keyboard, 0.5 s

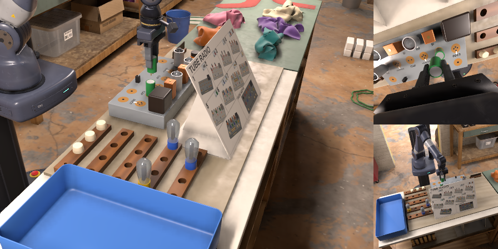R -91 568 1181, 0 100 -1, -36 -1 -93, 31. Base. Camera 750, 2 57 82, 100 -4 0

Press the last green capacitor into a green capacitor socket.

> d35 f5 w91 x31
